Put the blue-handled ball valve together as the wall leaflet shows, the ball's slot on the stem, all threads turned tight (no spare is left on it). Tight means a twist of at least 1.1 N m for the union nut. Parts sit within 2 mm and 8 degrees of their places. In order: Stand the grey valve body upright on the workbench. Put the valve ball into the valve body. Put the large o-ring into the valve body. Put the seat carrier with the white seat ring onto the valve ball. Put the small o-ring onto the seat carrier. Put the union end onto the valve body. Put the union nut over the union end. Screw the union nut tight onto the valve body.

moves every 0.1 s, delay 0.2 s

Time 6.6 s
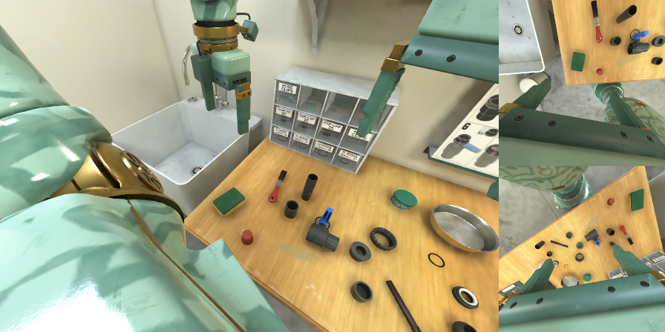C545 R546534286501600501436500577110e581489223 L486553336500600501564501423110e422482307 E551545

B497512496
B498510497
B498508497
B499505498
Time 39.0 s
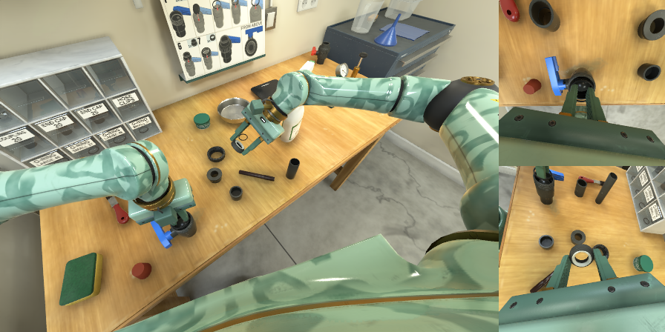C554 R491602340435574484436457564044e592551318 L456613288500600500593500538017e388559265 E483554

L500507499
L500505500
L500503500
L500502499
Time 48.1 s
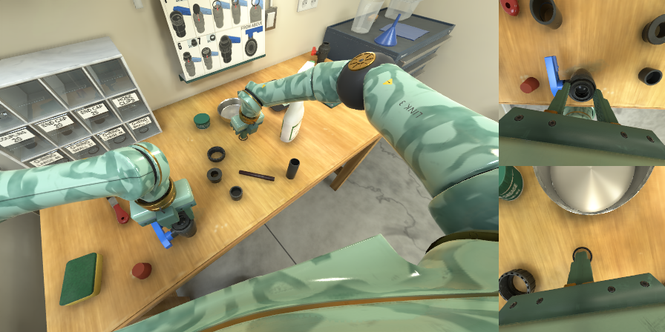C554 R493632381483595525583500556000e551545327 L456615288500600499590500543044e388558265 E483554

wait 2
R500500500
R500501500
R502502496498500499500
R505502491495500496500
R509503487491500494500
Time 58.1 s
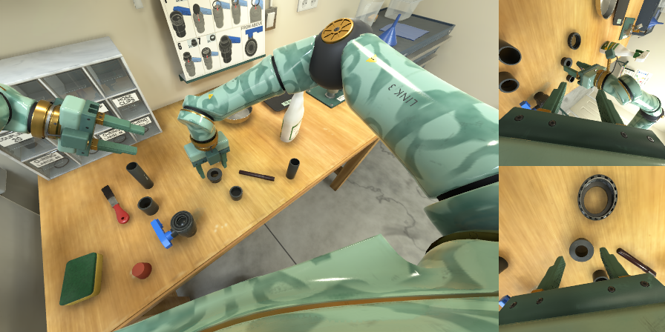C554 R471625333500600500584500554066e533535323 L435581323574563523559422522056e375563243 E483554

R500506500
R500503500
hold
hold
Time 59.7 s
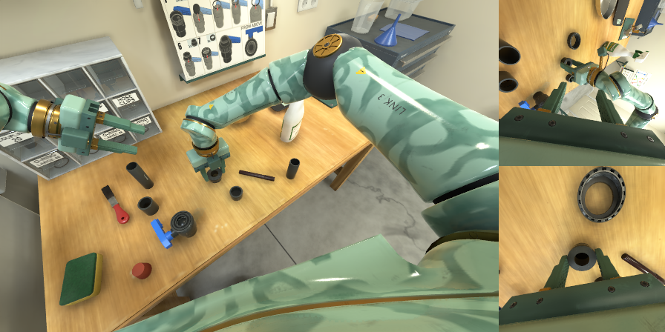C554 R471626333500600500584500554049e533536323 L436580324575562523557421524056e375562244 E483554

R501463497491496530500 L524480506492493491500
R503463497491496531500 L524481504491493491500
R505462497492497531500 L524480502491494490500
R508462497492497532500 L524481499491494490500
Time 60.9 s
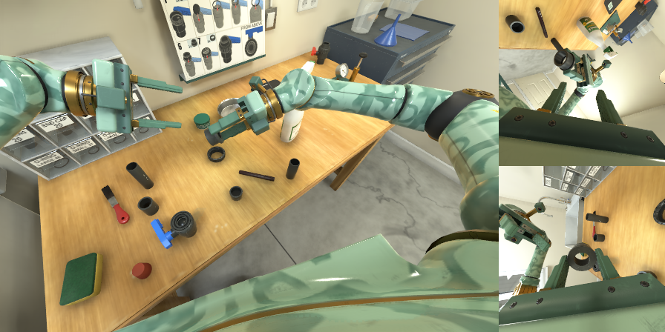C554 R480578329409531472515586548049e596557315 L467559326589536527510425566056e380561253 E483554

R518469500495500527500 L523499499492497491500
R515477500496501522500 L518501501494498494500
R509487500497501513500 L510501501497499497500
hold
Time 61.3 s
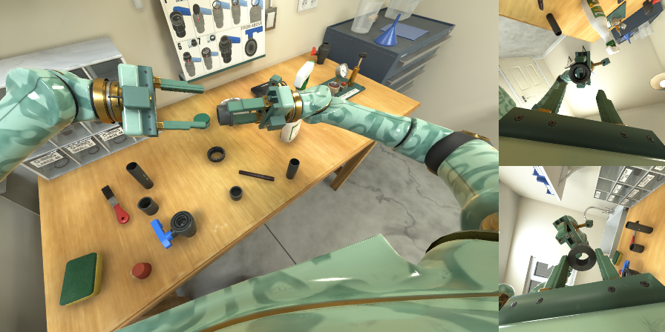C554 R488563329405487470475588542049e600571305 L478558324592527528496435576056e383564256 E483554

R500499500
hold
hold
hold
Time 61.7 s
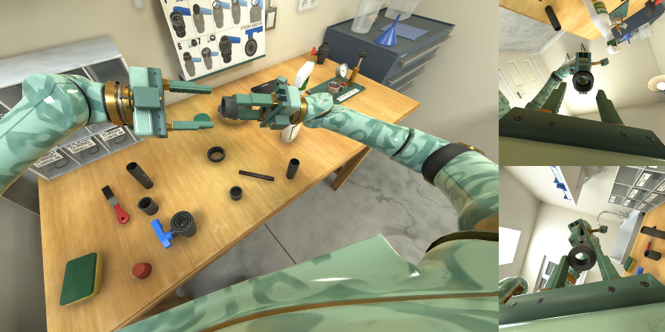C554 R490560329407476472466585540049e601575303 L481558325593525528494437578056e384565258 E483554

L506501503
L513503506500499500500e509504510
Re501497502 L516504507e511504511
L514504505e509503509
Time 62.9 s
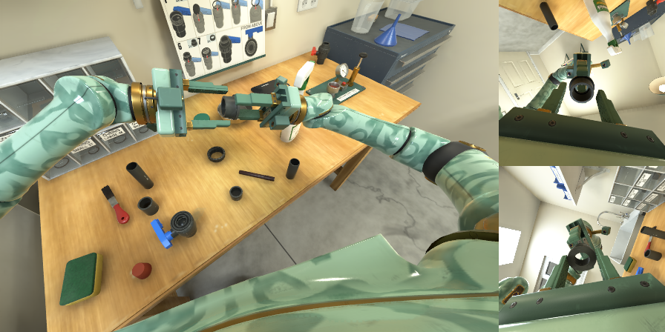C554 R490560329407476472466585539049e601574303 L489560328592525529493437578041e389566262 E483554

hold
L500499500500500500496
hold
hold
R500500499500500500515
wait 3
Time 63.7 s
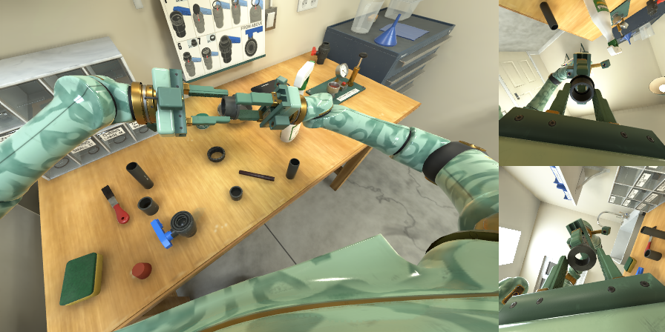C554 R490560329407476472466585539064e601574303 L489560328592525529493437578041e389566263 E483554

R507501502 L495499498
R520504506 L486496495
R520513510502500494503 L478498489501501506500
R508526514506499481500 L473505483503503516500
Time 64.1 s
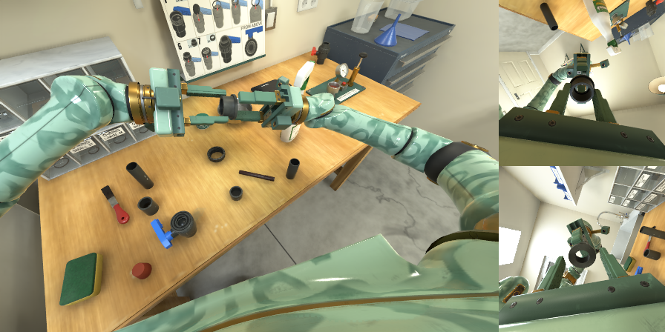C554 R494561330407476472466585539064e603574302 L486559327592525529493437578041e387566261 E483554

R493534517508499472503 L470513478503504523500
R482536518508500470500 L472520474503506525500
R477536517508500469503 L476524472503507526500
R477535516509500469500 L479526471502507526500
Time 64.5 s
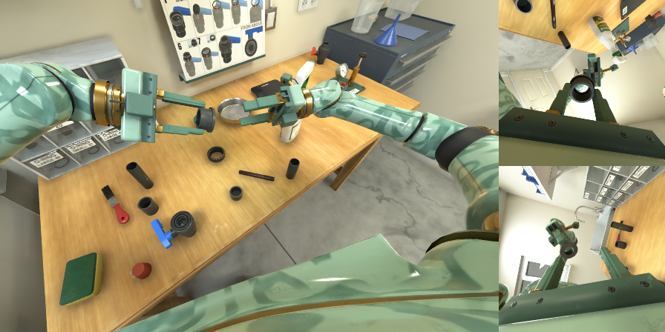C554 R494572336405506470491588547070e603567305 L475563320585546527512435575041e381558256 E483554

R478534516509500469503 L481528471502508525500
R478534515509501469500 L483529471501509525500
R479534514509501469503 L484530471500510525500
R480533514509500469500 L486531471499510525500
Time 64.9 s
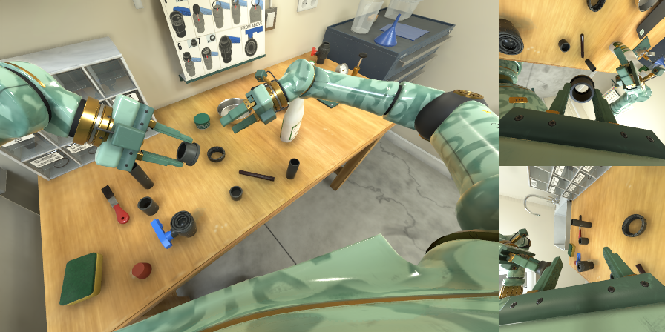C554 R484588344418551474530577557076e591556317 L466575307565573520543442570041e376550252 E483554

R481533514509500469500 L488532473499511524500
R482534514509501469500 L489533475498511524500
R483535513510501469500 L490534478497511524500
R485536512510500469500 L491535482496512523500
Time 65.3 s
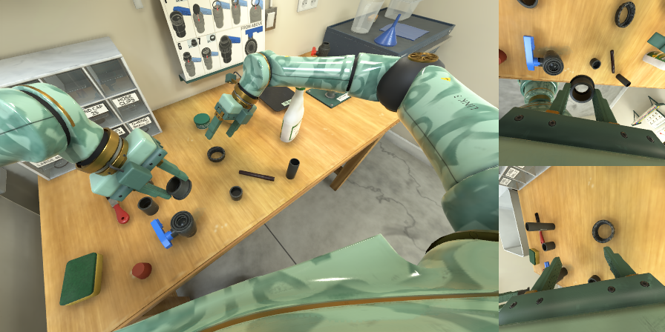C554 R475605352455588485562543565079e563543327 L460591294533594510573468560041e377544256 E483554

R489533510509500472500 L493532487496511520500
R494527506507500477500 L495527492496509517500e520503523
R497518502505500485500 L498518496497506511500e515505516
R499509498 L500507498499502505500
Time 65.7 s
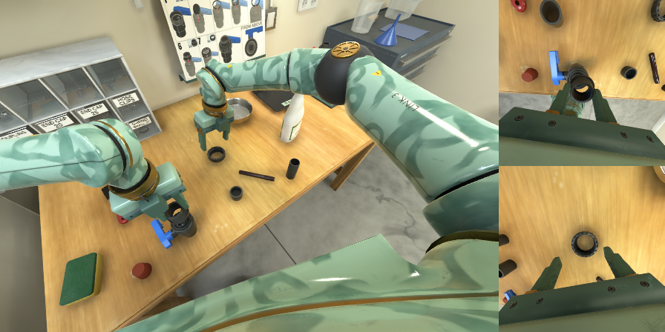C554 R470618357494600498573506568079e534542323 L456605288504600501588496548041e386544266 E483554

hold
R500500498500500500500
hold
hold
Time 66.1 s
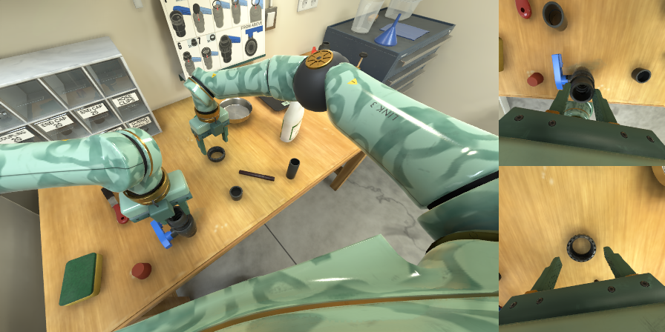C554 R470620357499600500573501568079e530543322 L456607288500600500589500546041e387544268 E483554

hold
R500510499 L501504499
R499519498500500499500 L502509499500500499500
R499521498 L501509499
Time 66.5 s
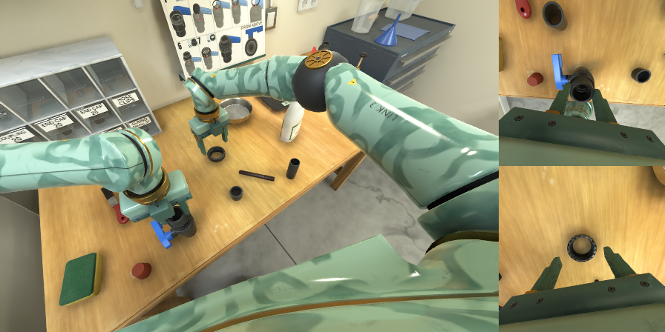C554 R470621357499600500573501568079e529543322 L456607288500600500589500546041e387544268 E483554

R499517499 L500506499
R501512500 L500503499
R501507500 L501502500
hold
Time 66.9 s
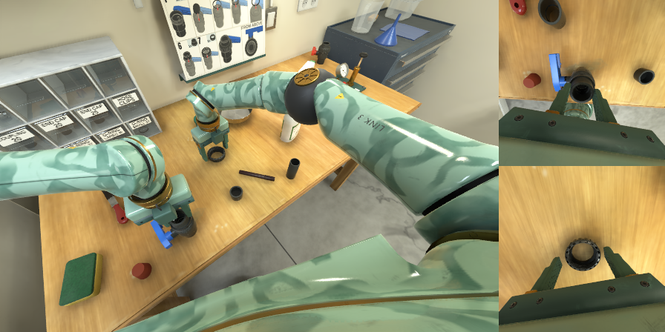C554 R470630356501600500573500568079e526549320 L457610287501600500589499546041e387547267 E483554

L500500499
R500499500500500500482 L500500499500500500519
hold
hold
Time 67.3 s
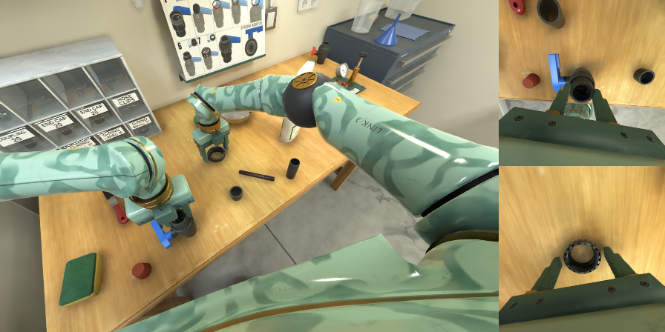C554 R470630356501600500573500568077e526550320 L457611288501600500589499546041e387547267 E483554

hold
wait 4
R500483499 L500483499
R500466499500500503500 L499466501500500499504
R500461495496497515500 L497460507503497489500
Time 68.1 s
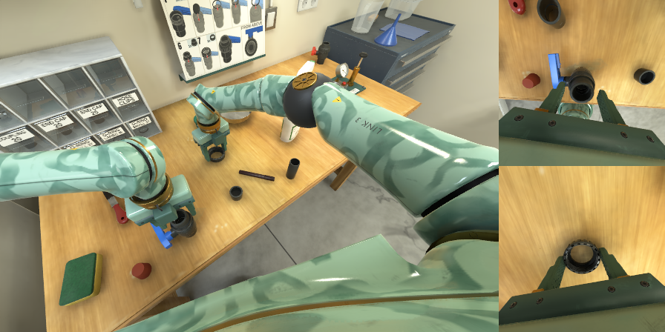C554 R470630356501600499573500568064e527548320 L457610287501600500589499546060e387545268 E483554

R499463490492493527500 L495461515505495479504
R499463487491492534500 L492463521506494474500
R501462485492493536500 L491464525506493473504
R505463483493493536500 L493465528505493473500
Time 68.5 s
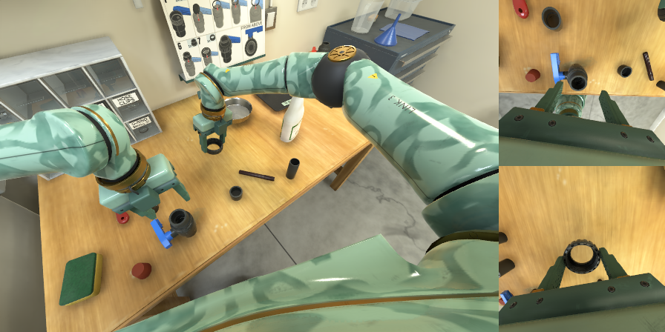C554 R469614353474596492565524572064e549543327 L455593292521598506584479550068e377542255 E483554

R507463482493493537500 L495466531505494473504
R509464481494494537500 L499467535505494473500
R510464481495495537500 L505470537504494472503
R511464481496496537500 L515477538503495472500
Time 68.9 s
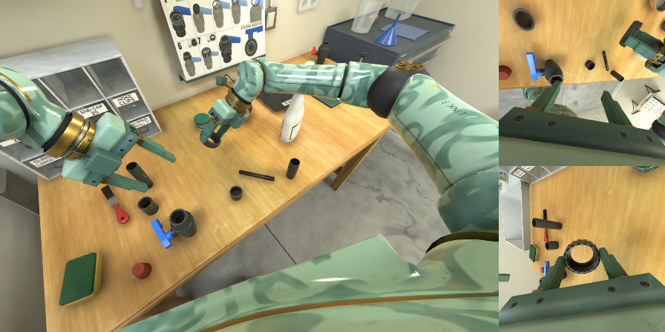C554 R470600347435573479539556573064e570551325 L452580303552584515567449554076e372545246 E483554

R512464481497497538500 L524484537503495472500
R514464481497499538500 L532492532503495471500
R516465482497500537500 L536498526502496472500
R514470484498500532500e507535473 L533501518502497476500
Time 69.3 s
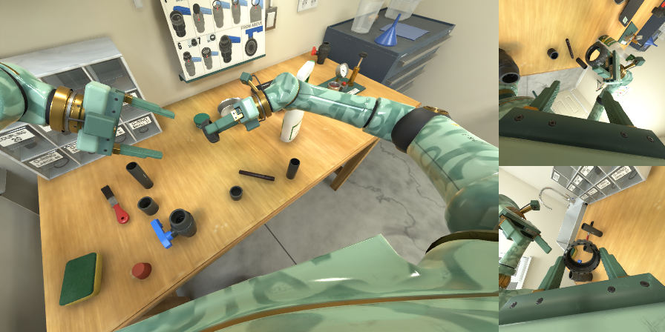C554 R475583337407521470494570571064e588572312 L460569321582551524532423555079e376558249 E483554

R511477488498501525500 L526502512501497482500e521536504
R507487493498501515500 L514501506501498489500e513523501
hold
L500500500
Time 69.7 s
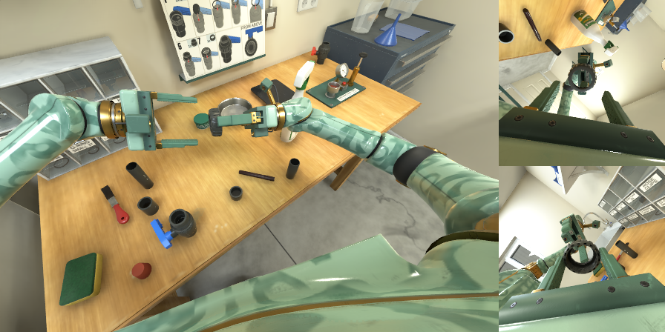C554 R480572331406484471468564569064e590582305 L472570328593525528506416554079e383570252 E483554

hold
hold
hold
L509502502
L517504504499501501500
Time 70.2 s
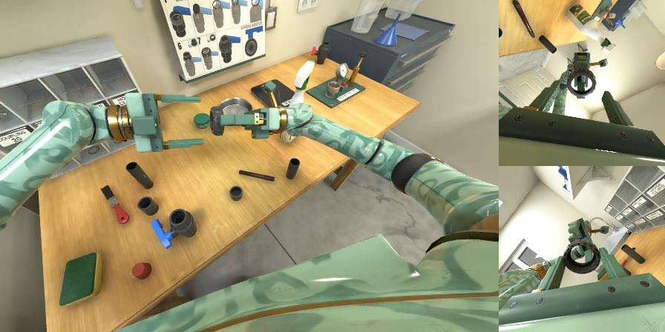C554 R481571331407479471465563569064e590584303 L473570328593521529503415553079e384572252 E483554

L520504505
L518504505
L513503503
L507501501
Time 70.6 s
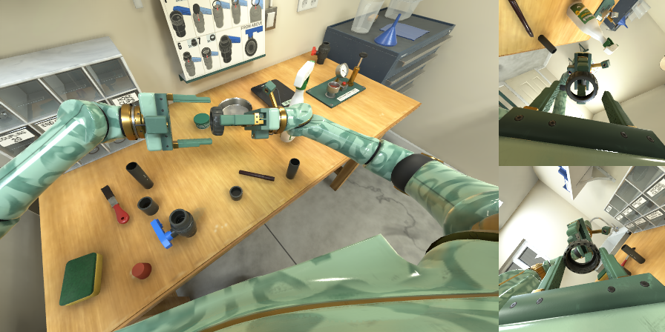C554 R481571331407479471464563569064e590584303 L480571330594522528504416554079e388573257 E483554

L503500500
L501500500
hold
L500499500500500500480
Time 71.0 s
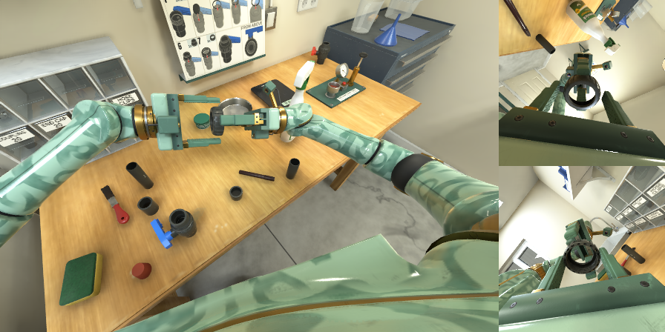C554 R481571331407479471464563569064e590584303 L483572331593522528504416554079e390573258 E483554

hold
hold
hold
hold
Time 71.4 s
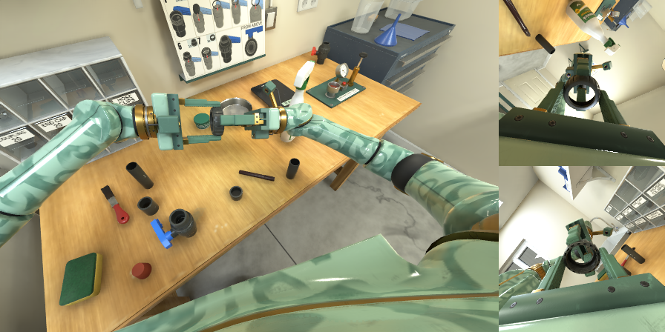C554 R481571331407479471465563569064e590584303 L483572331593522528504416554063e390573258 E483554

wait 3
R500499499500500500514
hold
hold
R500500500
R507502502 L495498498
R520504506 L487496495
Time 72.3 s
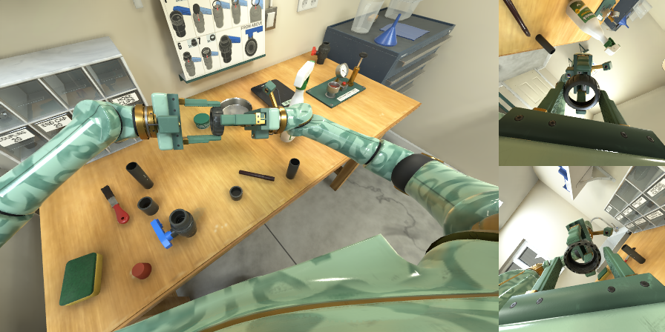C554 R481571331407479471465563569078e590584303 L483572331593522528504416554063e390573258 E483554

R521514502505496500500 L476497489500501507500
R509530491514489500500 L466501481498502520500
R492540482520484500500 L463506473496502529500
R480543476521481501500 L467514465496503533500
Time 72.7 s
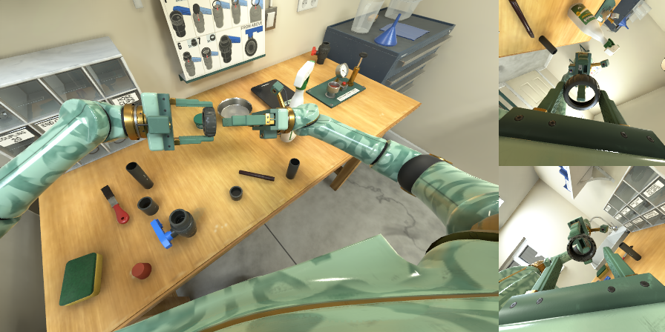C554 R487576332408481466462560571078e591584303 L475571328592530527511417554063e382566254 E483554

R475541474521481502500 L475521460495504533500
R474539474521481502500 L483526458494504533500
R473538473520480503500 L488530458494505533500
R472538473518480504500 L490533459494505533500
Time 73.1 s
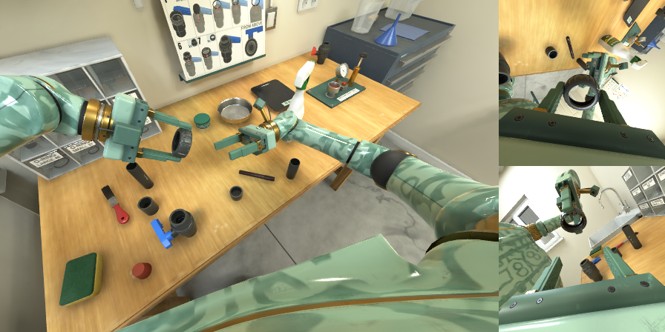C554 R481592323420492441443539572078e579585308 L463577315573565522544431557063e375553250 E483554

R472537472518479505500 L492535461493505532500
R473536471517479506500 L493536463492506532500
R477531472515480507500 L493534470493505530500
R482522475512484506500 L494529480494504525500
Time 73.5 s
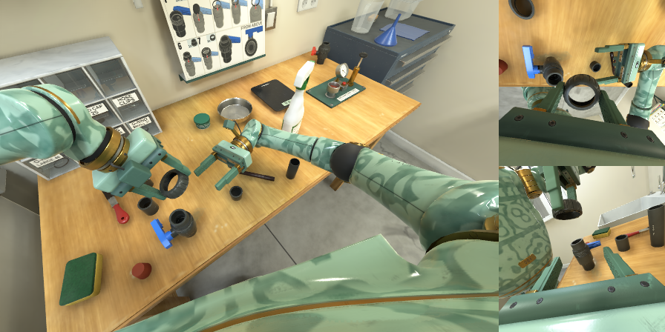C554 R468611310445508417418513555078e548583312 L459593295530595509576471558063e379541259 E483554

R489513482508489503500 L496520489496503516500
R496506492504495501500 L499509496498502507500
R499501498
hold
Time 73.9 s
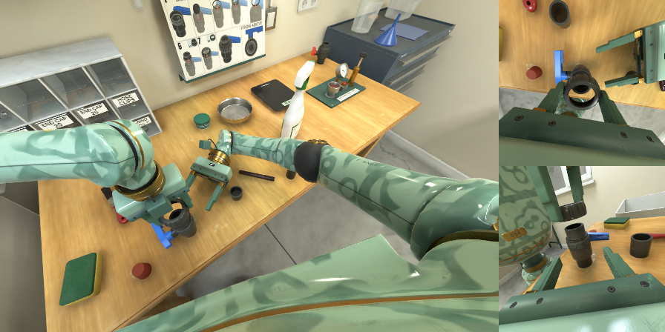C554 R461619301462517409408500538078e534581310 L456603288501600500584499555063e387538268 E483554

hold
L500499499
hold
hold
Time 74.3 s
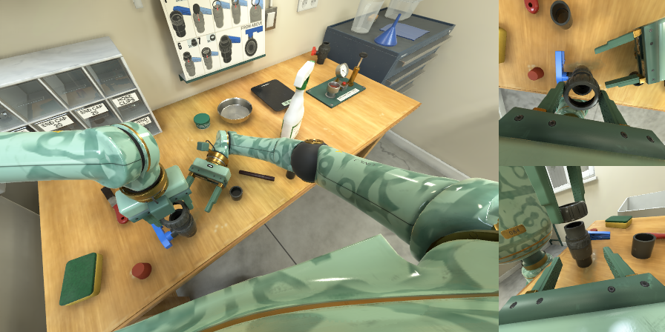C554 R461619300463518409407500537078e534581310 L456604288500600500584500554063e388537269 E483554

hold
R500505494499500500500 L501508499503500502500e502507502
R499510488 L502515499507500505500e506511506
R497508485499500500500 L502515499508500505500
R495504484 L501510500507500504500
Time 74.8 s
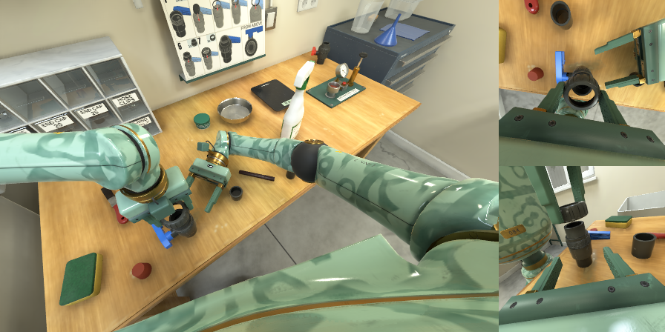C554 R461620300463517409407500538078e534581310 L456605287499600501584500554063e388539269 E483554

R493503480 L500506500505500503500
R491503477 L499504500504500503500
R493502482 L499502501
R496501490 L499500502
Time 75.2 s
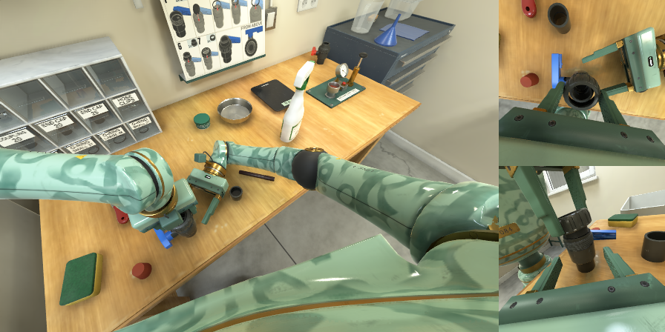C554 R459623292463517409407500537078e535585307 L457611287492599511584500554063e391542271 E483554

R498501495 L499500502498500498500
L500501500495500497500
L500502498494500496500
L501502498494500496500
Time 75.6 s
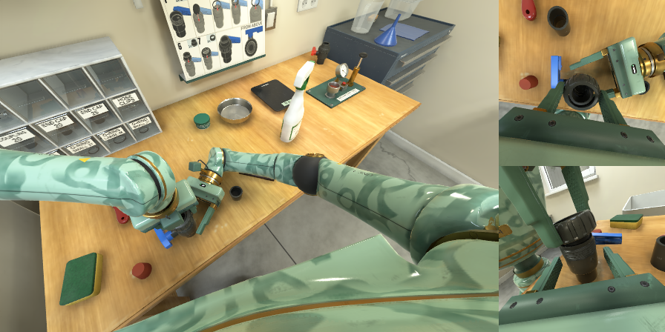C554 R456624287463517409407500537078e536587306 L456611288492599512584500554063e391542271 E483554

L501502499494500496500
L502503499495500496500
L501502498497500498500
hold
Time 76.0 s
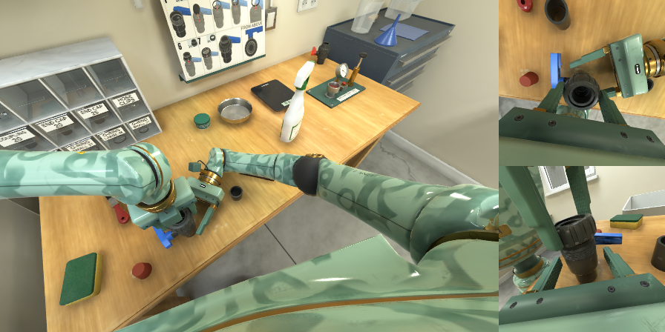C554 R456624287463517409407500538078e536587306 L456612288498600503584500554063e389544269 E483554

L500499500500500500500
hold
hold
hold
